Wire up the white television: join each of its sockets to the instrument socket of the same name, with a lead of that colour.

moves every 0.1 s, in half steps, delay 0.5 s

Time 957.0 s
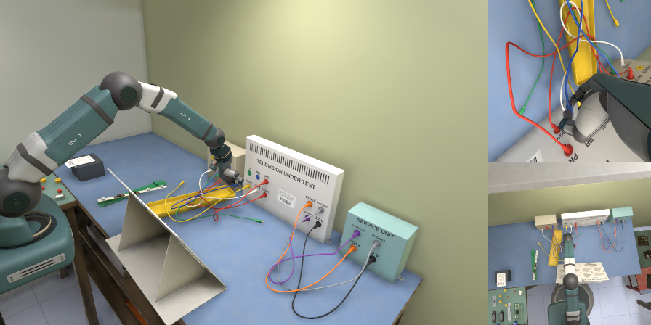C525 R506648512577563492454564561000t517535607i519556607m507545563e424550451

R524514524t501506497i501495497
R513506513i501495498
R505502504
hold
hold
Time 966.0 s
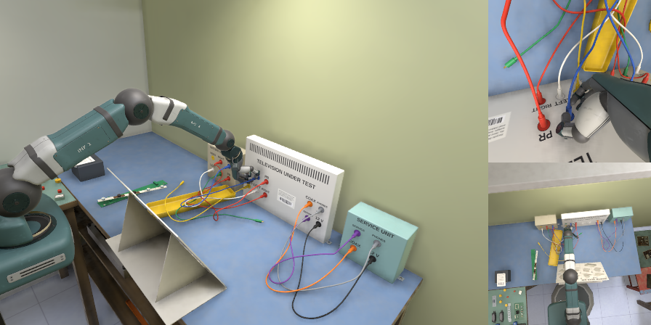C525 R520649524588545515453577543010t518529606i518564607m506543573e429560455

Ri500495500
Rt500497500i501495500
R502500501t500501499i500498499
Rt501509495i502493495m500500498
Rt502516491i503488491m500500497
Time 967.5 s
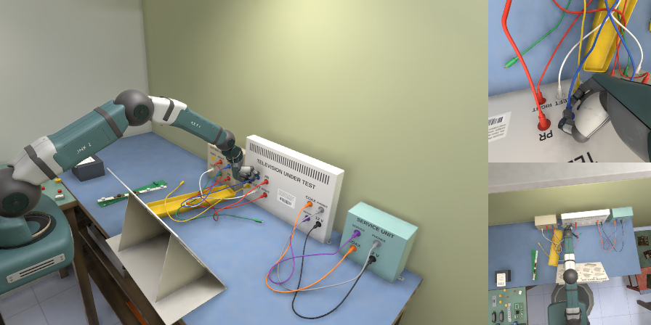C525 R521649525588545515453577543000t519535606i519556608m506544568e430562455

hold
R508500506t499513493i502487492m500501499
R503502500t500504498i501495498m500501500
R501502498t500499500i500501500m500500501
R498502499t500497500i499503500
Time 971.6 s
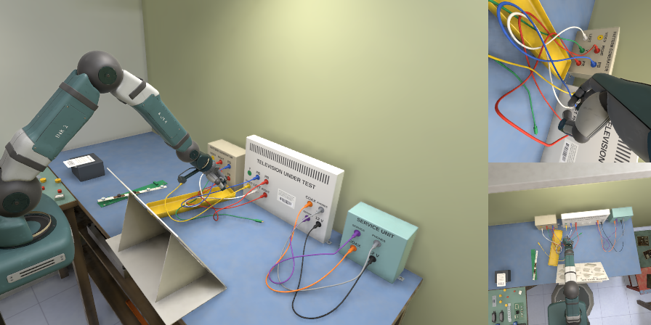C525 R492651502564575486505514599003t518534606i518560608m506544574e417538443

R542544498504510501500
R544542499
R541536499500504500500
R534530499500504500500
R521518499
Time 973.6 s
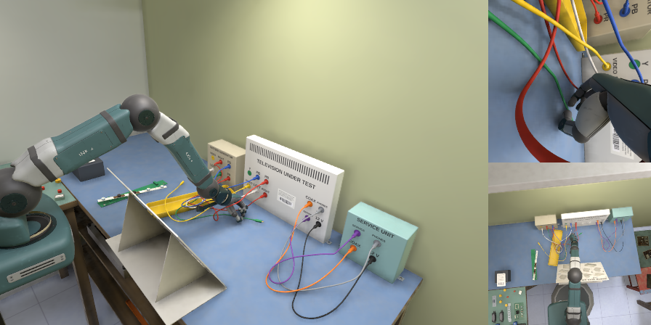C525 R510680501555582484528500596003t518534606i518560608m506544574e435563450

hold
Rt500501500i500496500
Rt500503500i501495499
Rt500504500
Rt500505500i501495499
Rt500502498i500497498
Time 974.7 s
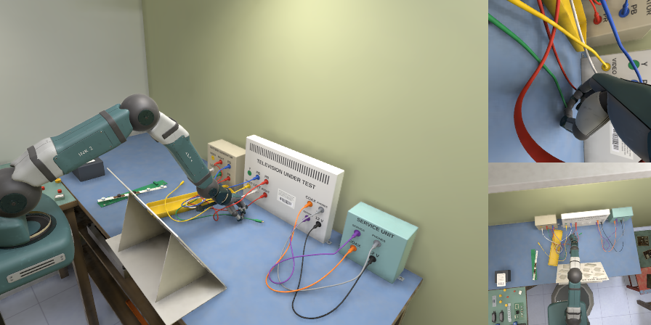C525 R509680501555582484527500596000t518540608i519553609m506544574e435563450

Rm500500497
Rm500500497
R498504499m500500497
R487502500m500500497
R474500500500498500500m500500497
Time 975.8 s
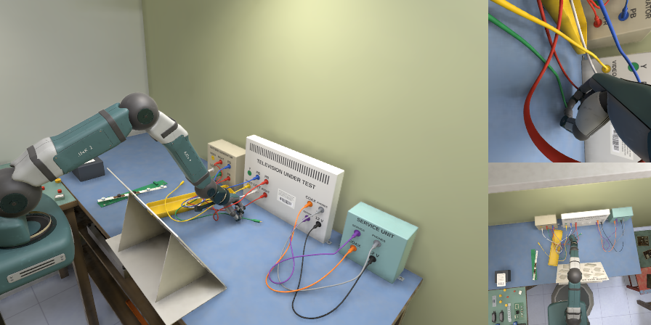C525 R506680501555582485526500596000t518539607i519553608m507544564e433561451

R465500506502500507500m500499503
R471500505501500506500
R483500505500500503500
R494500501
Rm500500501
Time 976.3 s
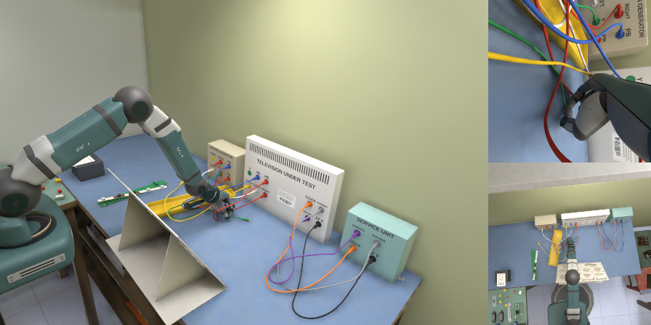C525 R495680503551585487526500597000t518539607i519552609m507545564e429557452

R500500500
hold
Rt500504498
Rt500501498i500500498m500500502
Rt500496499i499506499m500500505
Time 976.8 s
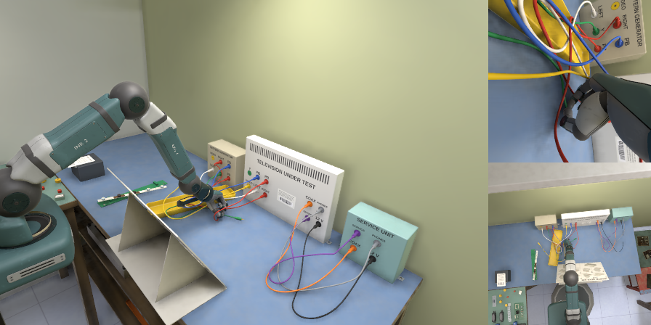C525 R490680504548587487526500597000t518539607i519552609m507544566e428556453

Rt500492499i499510499m500500506
Rt500492501i499510500m500500505
Rt500495501i499506500
Rt500498500
hold
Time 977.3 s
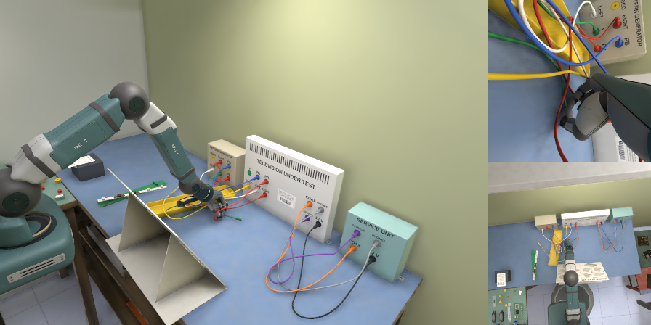C525 R490680504548587487526500597000t518539607i519553608m507544568e428556453

hold
hold
hold
R504482498
R508460496500500497500
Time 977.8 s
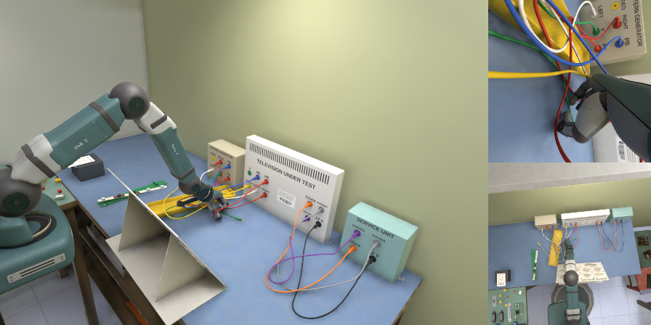C525 R490680504548587487526500597008t518531607i518564608m507544574e428556453

R509438495498498496500
R511422496498498496500
R521418493499500494500i500499500
R533424488499500492500
R549450480496498486500
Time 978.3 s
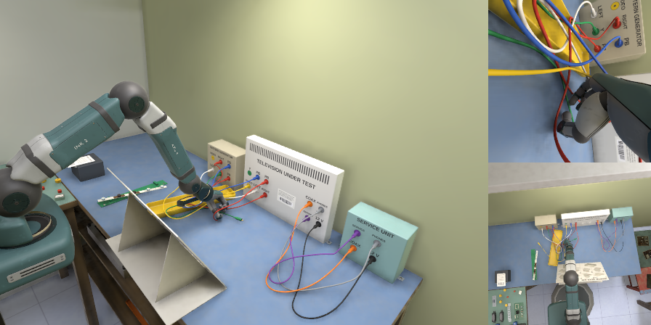C525 R491677504549586487526500597008t518531606i518564608m507544574e427553451

R559480477495496483500
R549524483496498486500
R533558488497500490500
R517574491499500494500
R509570495
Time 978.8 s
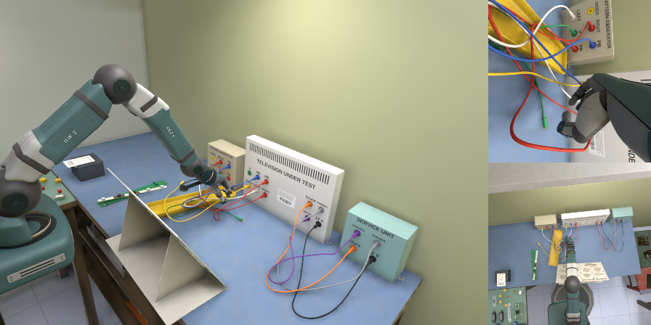C525 R497657501555583487524499597008t518531606i518563608m507544574e422542444

R504544498
hold
hold
hold
hold
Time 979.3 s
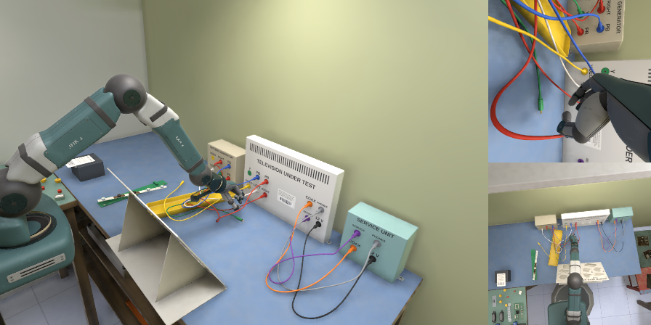C525 R507668498562577485523500597008t518531606i518563608m507544574e431554447

R496512502501502506500
R495526503503506510500
R496532502504506511500
R496530502503506510500
R499524502
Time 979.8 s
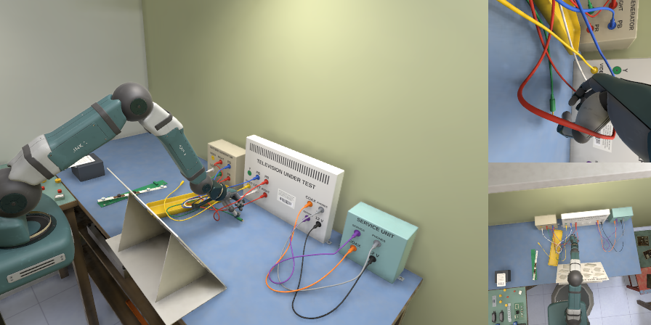C525 R507672497562577485523500597008t518531606i518563608m507544574e432555447

R499518502
R500510500
hold
hold
R502502504t500505500i501495500
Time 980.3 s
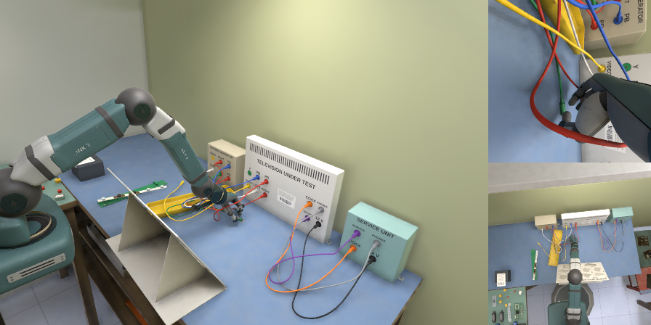C525 R506679498555582484528500596008t518531606i518563608m507544574e434560449

R501502508
R502500507i501495500
R500502503i500495500
Rt500500499i500498499
Rt501505497i501494497m500500497
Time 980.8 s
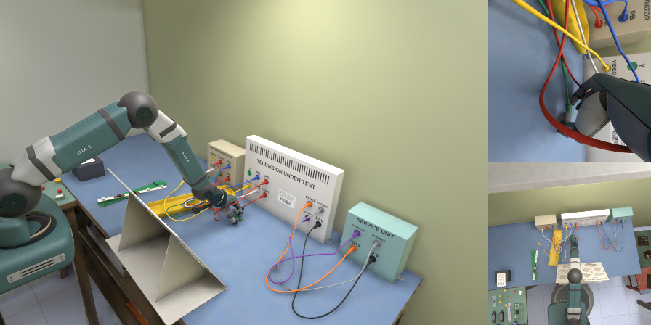C525 R506680498555582484528500596007t518531606i518563608m507544574e434561450

Rt501510494i502490494
Rt502511495i502490495m500500497
Rm500500497
Rt502510495m500500497
Rt502511494i502489494m500500497
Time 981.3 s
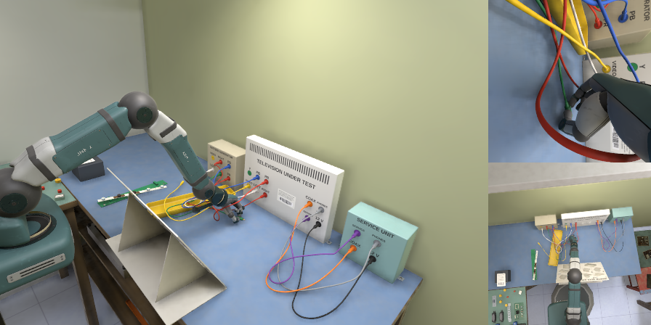C525 R506680499555582484527500596001t517534606i519557607m507544574e434561450

Rm500500497
Rm500500497
Rm500500497
R498500499
R496492499m500501498
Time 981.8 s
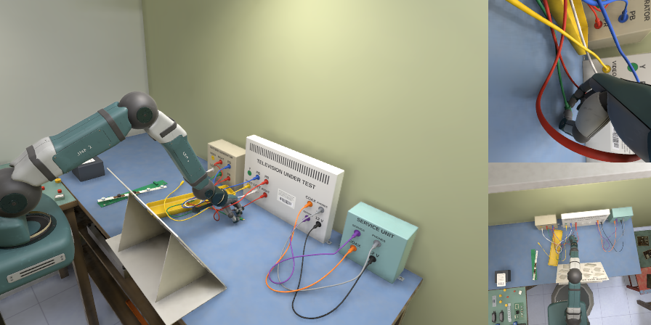C525 R506680499555582484527500596000t517535606i519556607m507544568e434561450

R494482501498496499500t501510495i501491495m500501498
R492474501495492493500t501507497i501494497
R490470503490486490500t501506497i501495498
R488470506486480486500
R488470506482476481500
R486472504479474481500
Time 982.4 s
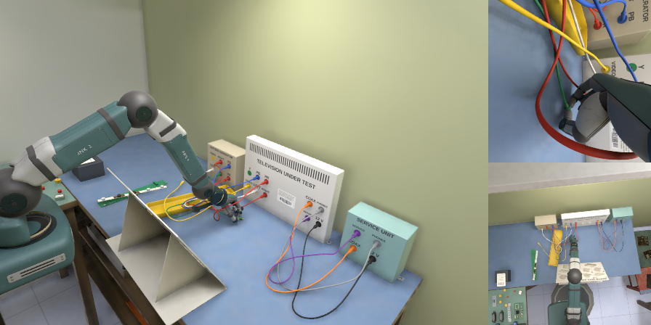C525 R505679499556582484526500596001t517535606i519556607m507545563e433559450

R488472503479474481500
R488476503480476484500
R488476503480476484500
R489476501477474484500
R489474501477474484500
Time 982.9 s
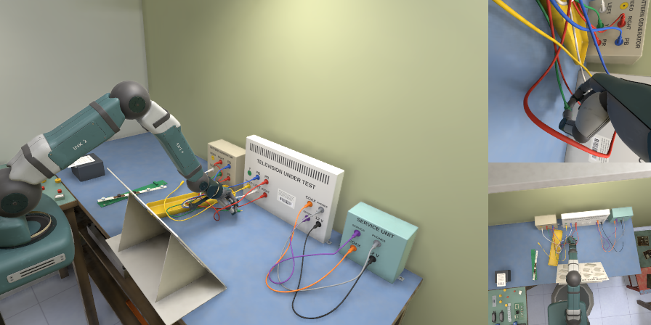C525 R503670501570571486508512599001t518535607i519556608m507545563e429553449

R489476501476476489500
R489478504477478494500
R491478505474480500500
R492478504471480508500
R492478504469480511500
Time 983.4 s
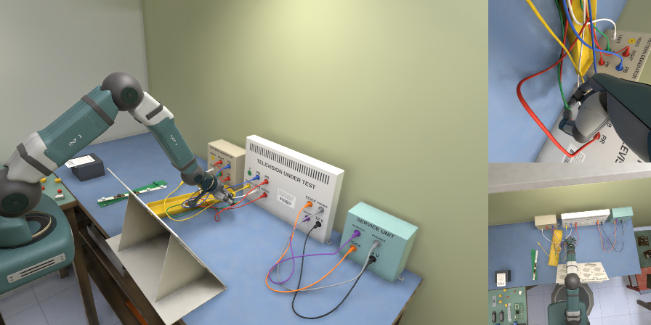C525 R500663501582556492488532594001t518535607i519556608m507545563e425548448

R491478505470480512500
R491480505473480512500
R491480505473480512500
R494478508474480513500
R494474513479482511500i501494497
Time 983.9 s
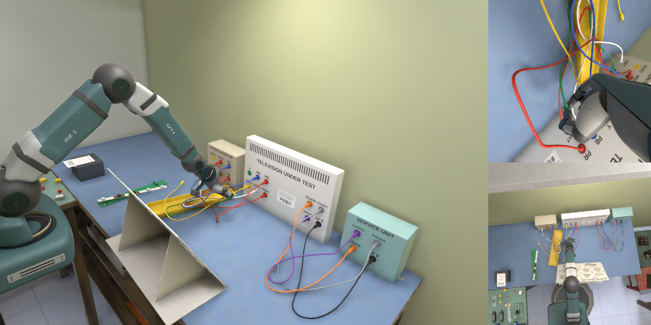C525 R497657503583556494469554578001t518535607i519556608m507545563e421543447

R495470522487486507500i501495497
R500468528495492503500
R507472536499494502500
R512478540
R518488542500498500500
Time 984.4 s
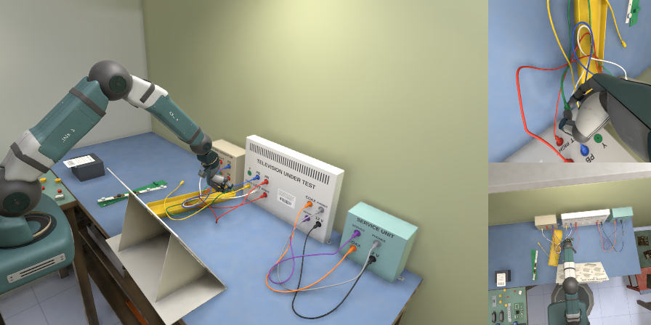C525 R494651505578563495449566555001t518535607i519556608m507545563e419542447

R524496544500498500500
R528504545500498500500
R529510544501498498500
R531514538i501494497
R531516535t501508496i501493496
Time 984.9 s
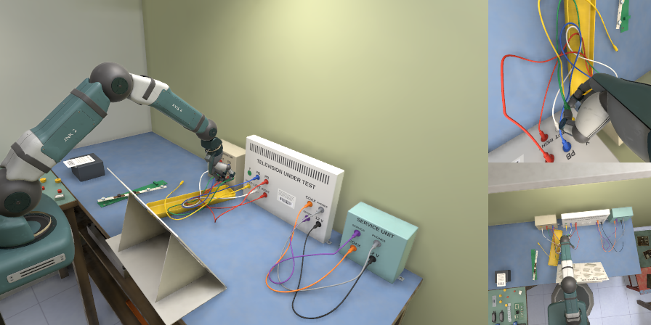C525 R497644515577564498446567550001t518535607i519556608m507545563e420545451

R529514531t501509495i501492495
R524512524t501508496i501493496
R513506513t500505497i501495497
hold
hold
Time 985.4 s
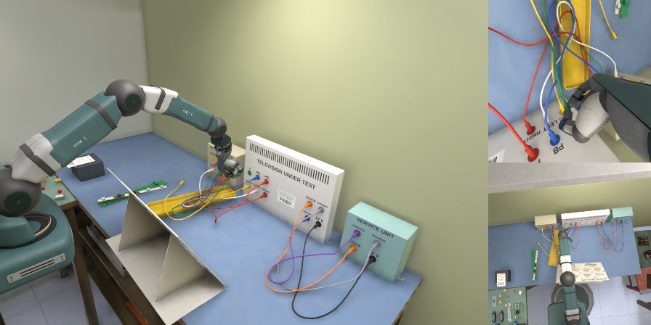C525 R505647526577564499445567550001t518535607i519556608m507545563e425558457

hold
hold
R503500502499500502500
R506500505498500503500
R508500506495500503500
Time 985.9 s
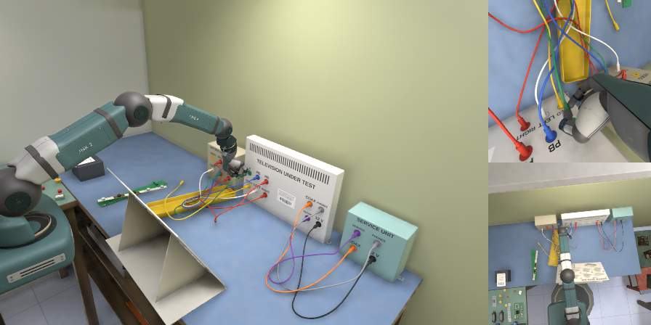C525 R508648529577564499445567550001t517534606i519556608m507545563e427563459

R508500506
R506500505499500502500
R505502504
R505504504
R505502504
R503502502
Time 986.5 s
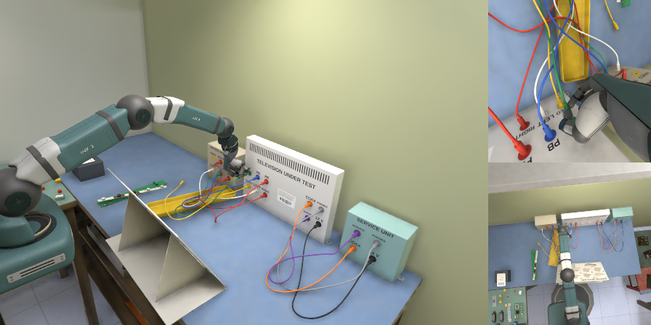C525 R509649530575566497444567548001t517534606i519556608m507545563e428568461

R502502504
R502500504
R505500504t500507497i501494497
R505500504t500508497i501493497
R505500504t500510496i501492496
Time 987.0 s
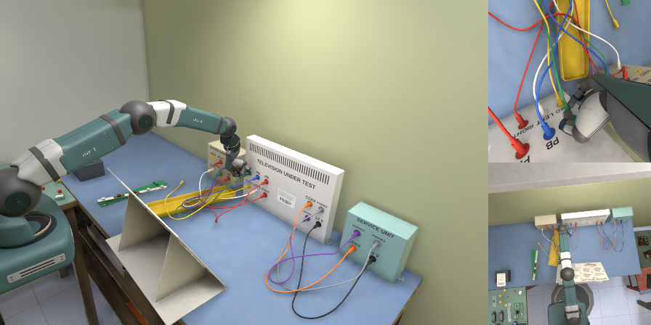C525 R510649532575566497443567548001t517534606i519556607m507545563e429570461

Rt501511495i502491495
Rt501512494i502490494
Ri502489494
hold
hold
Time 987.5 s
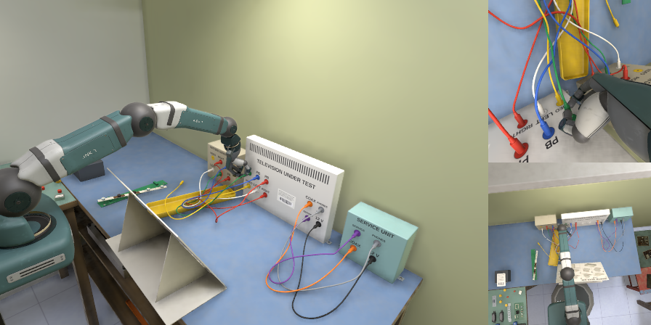C525 R511649532575566497443567548001t518534607i519556607m507545563e429572462

hold
hold
hold
R502502504
R503502505t501517490i501486490
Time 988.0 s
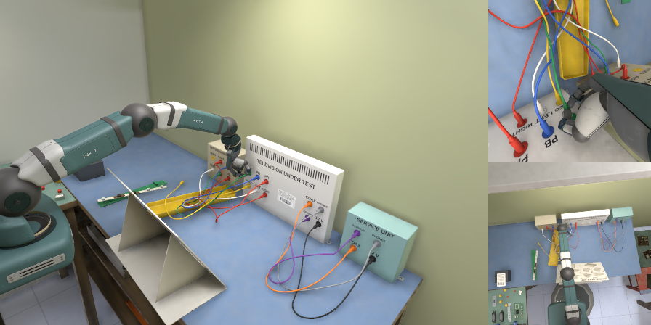C525 R511649532575566497444567548000t518535607i521555608m507545563e429572462

R507502508t501518489i501485489
R508502509
R508502509
R509500507
hold
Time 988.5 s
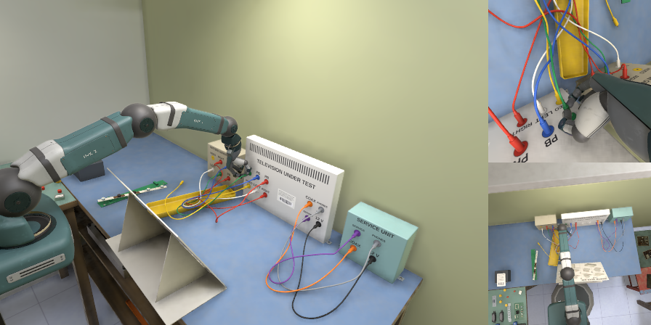C525 R511649533575566497444567548000t518535607i520555608m507545563e430573462

hold
hold
R503502502
hold
hold
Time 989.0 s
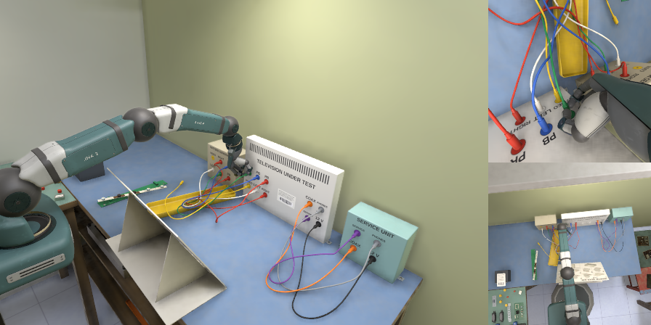C525 R513649534575566497443567548000t519535607i519555608m507545563e430576463

Rt500514492i502488492
Rt500505498i501496498
Rt500499500i500501500
Rt500497500i500503500
R502502501t499494500i499505500
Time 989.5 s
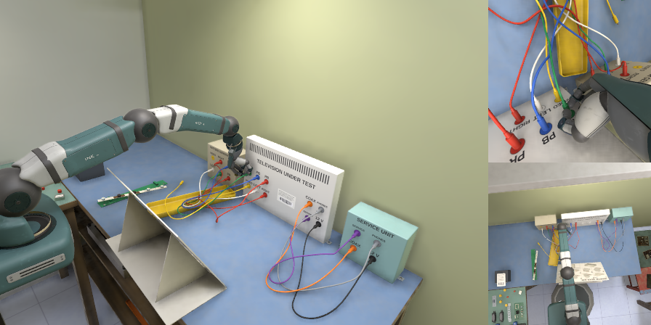C525 R513649534575566497444567548000t519534607i519555608m507545563e430576463

Rt498492500i498512500m500499505
Rt498494501i498509500m500498507
Rt499498500i499505500m500498508
Rm499500506
Rt500501499m499501504
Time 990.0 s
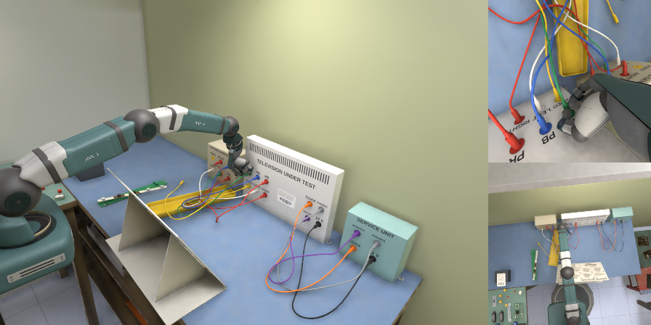C525 R513649534575566497443567548005t519532607i519558608m507545563e430577463

R497498498m500501503
R491492498500498500500
R484488498m500500501
R480486500500498500500
R478482498500498500500
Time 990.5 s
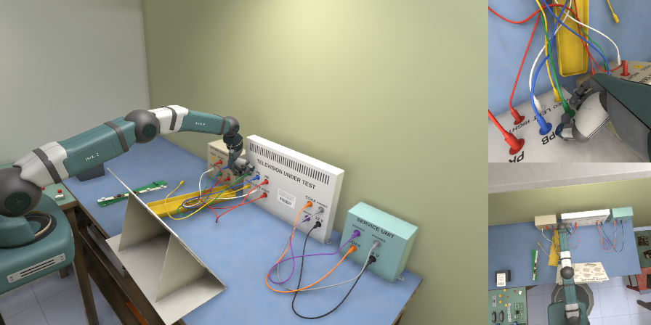C525 R513649534575566497443567548013t518527606i517566608m506543572e430577463

R478484498
R483486499500498500500
R490492500
hold
hold
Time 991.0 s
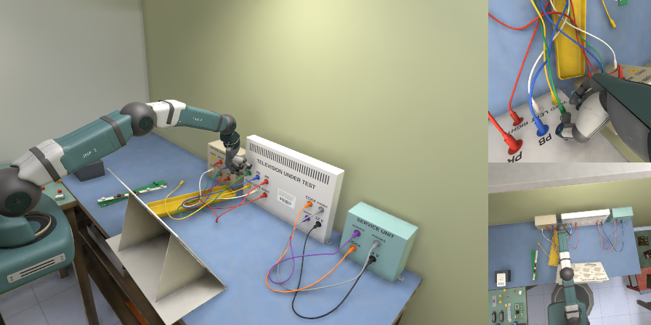C525 R509646534575566498443567547013t518527606i518566608m506543574e428569462

hold
R487482490t499496500i499504500
R471464482
R451454484505500497500
R435460492512502494500
R417474508520504491500
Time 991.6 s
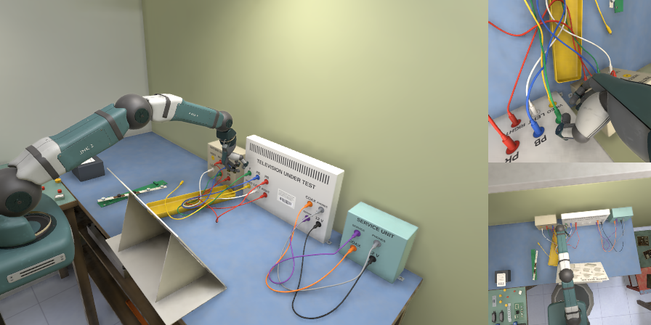C525 R506644534576566499442567547013t518527606i518566608m506543574e426566461

R404488521529504490500
R398500529532504492500
R398508532532504495500
R403520538530508504500
R412532543529514512500
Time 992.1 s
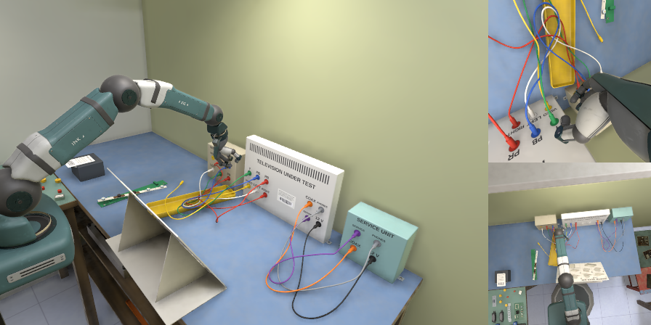C525 R495635531578563503445565552019t517523606i517570608m506543574e416546455

R419540548526516518500
R420542549525516520500
R422544548524516521500
R427548544524514521500
R437556537521512519500
